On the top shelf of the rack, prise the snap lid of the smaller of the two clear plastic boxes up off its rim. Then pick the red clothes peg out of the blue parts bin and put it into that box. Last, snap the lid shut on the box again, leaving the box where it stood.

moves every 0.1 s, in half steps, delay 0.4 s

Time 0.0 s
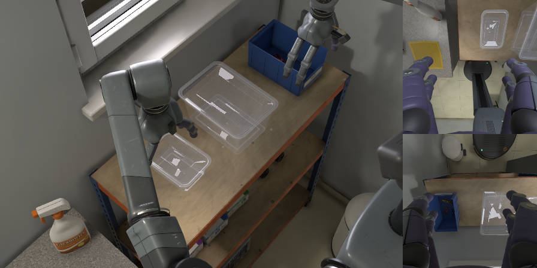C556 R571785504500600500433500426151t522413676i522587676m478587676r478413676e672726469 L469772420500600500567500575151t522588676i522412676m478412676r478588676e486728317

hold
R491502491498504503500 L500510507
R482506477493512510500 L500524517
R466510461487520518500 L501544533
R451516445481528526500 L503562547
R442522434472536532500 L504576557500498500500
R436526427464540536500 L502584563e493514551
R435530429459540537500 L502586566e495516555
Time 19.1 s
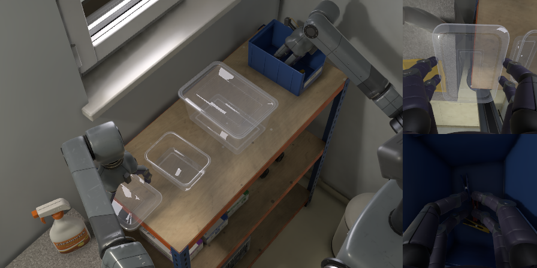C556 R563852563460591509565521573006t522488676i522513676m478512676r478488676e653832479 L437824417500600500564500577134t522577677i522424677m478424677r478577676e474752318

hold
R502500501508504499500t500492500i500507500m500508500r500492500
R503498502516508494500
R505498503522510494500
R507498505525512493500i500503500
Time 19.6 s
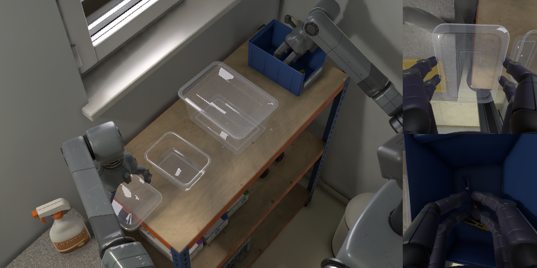C556 R563850563461591509565521573006t522488676i522513676m478512676r478488676e653832480 L437824417500600500564500577134t522577677i522424677m478424677r478577676e474752318

R505500503520512492500
R502498504515508493500
R500500503510504497500
hold
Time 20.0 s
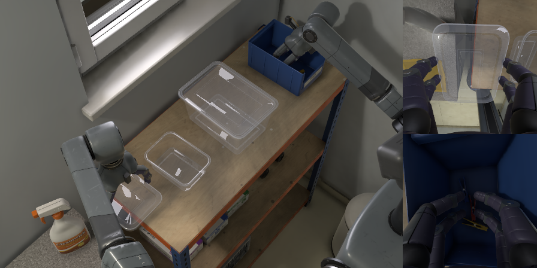C556 R564850564464591521569511571019t522480676i522519676m478519676r478481676e656833478 L437824417500600500564500577134t522577677i522424677m478424677r478577676e474752318

hold
hold
hold
R497506498500488500500e509494501
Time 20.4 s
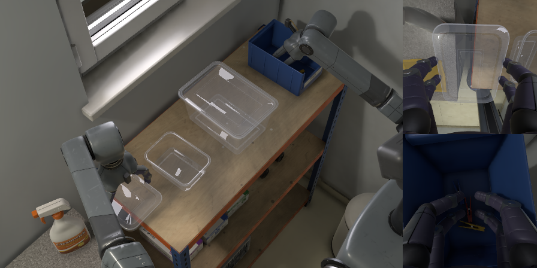C556 R564850565470589534574500567021t522480676i522520676m478520676r478480676e658833477 L437824417500600500564500577134t522577677i522424677m478424677r478577676e474752318

R496512495500478500500
R498516496
R500520500499496502500
R500522500
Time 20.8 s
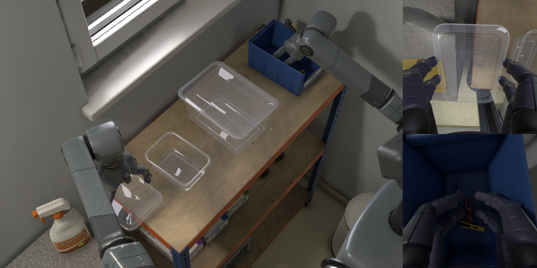C556 R564850565468589533572500570021t522480676i522520676m478520676r478480676e659833477 L437824417500600500564500577134t522577677i522424677m478424677r478577676e474752318

R498518499500498500500
R498510499
R501504498
hold
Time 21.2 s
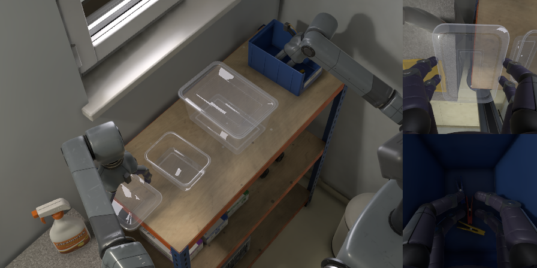C556 R564854565466589530567500574021t522480676i522520676m478520676r478480676e660834476 L437824417500600500564500577134t522577677i522424677m478424677r478577676e474752318

hold
Rt500504500i500496500m500496500r500504500
Rt500505500i500495500m500495500r500505500
R500506500t500505500i500495500
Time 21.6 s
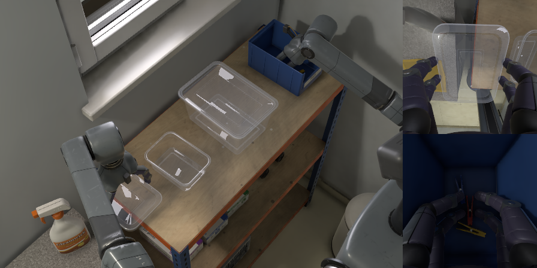C556 R564855565466589530566500575021t522480676i522520676m478520676r478480676e661834475 L437824417500600500564500577134t522577677i522424677m478424677r478577676e474751318

Rt500505500i500495500m500495500r500505500
Rt500505500i500495500m500495500r500505500
Rt500505500i500495500
Rt500505500i500495500m500500499r500499500
Rt500505500i500495500m500501500r500499500
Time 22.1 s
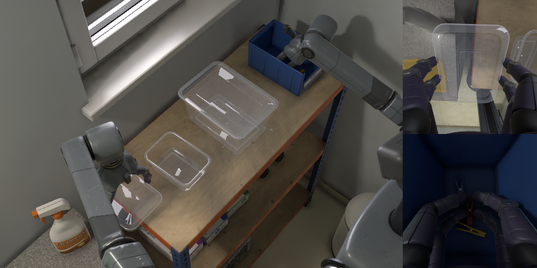C556 R564855565466589530566500575011t522485676i522515676m478516676r478484676e660834475 L437824417500600500564500577134t522577677i522424677m478424677r478577676e474751318

Rt500501499i500498499m500497499r500503499
Rt500502498i500495497m500492498r500507498
Ri500496498m500494499r500506499
Rt500503499i500496498m500493498r500507498
